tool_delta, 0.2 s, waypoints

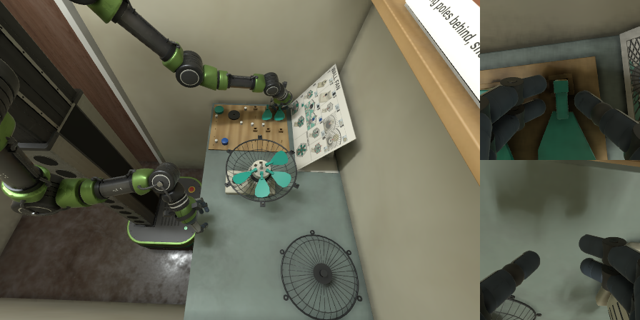R -127 769 216, 34 94 6, -18 1 98, 34, tips 0 -26 146, 12 25 146, -12 25 147. L 213 839 822, 4 92 39, 97 6 -24, 24, tips 0 21 145, 12 -20 147, -12 -20 147. Base. Camera 877, 0 86 51, 100 0 0

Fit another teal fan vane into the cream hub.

R500500500500500500501t500500500i500500500m500500500 L500500500500500500493t500496500i500505500m500506500 B500499500
